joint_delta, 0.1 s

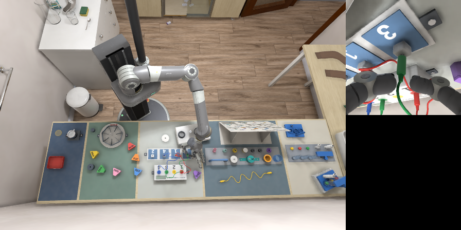R joints -73 99 -69 94 53 57 -39, 614 91 843, 21 -53 -82, 95 30 4, 16, tips 0 -21 158, 30 124 158, 0 18 160, -30 125 157. Torso joints 899. Base. Camera 673 -141 2279, -25 21 -94, 57 82 3

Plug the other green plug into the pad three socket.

R500500500500500500500492t500504500i500501499m500495500r500500500 B500500500
